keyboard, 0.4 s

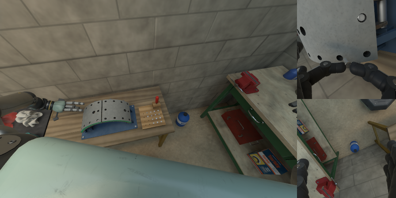R 538 291 143, 0 100 0, -98 0 17, 126, tips 0 -75 145, 23 74 147, 0 74 147, -23 74 147. L -494 687 369, 79 60 14, -62 77 17, 5, tips 0 14 130, 23 -77 145, 0 -8 130, -23 -78 145. Base. Head 10 56. Camera 1651, 0 83 56, 100 0 0

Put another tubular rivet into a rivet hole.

R> s1 L> a21 f20 w2 q1 l2 x5
